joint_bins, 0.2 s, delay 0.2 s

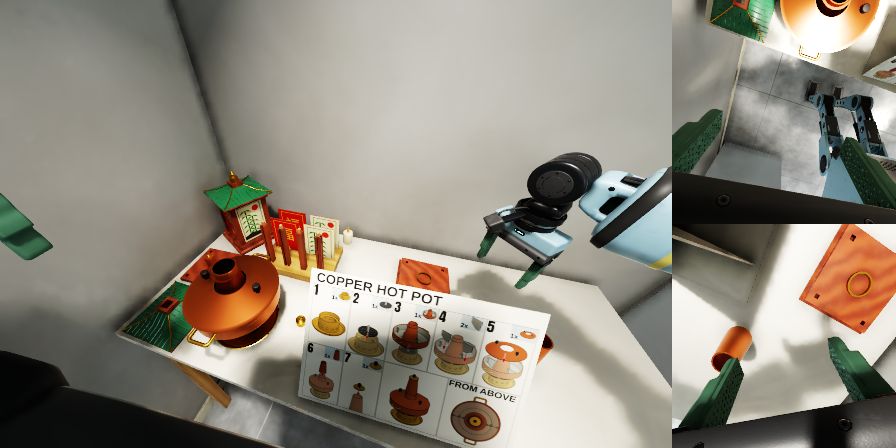R joints 107 44 -85 90 90 -95 -79, 530 -267 247, 1 0 -100, 82 57 1, 80. L joints 42 114 12 123 132 -107 37, 241 399 466, 0 0 -100, 0 -100 0, 110. Torso joints 481. Base. Camera 145 17 615, 77 16 -62, 20 -98 0

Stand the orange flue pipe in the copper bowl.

128 128 128 128 128 128 128 185 128 128 128 128 128 128 128 255 128 127 124 114
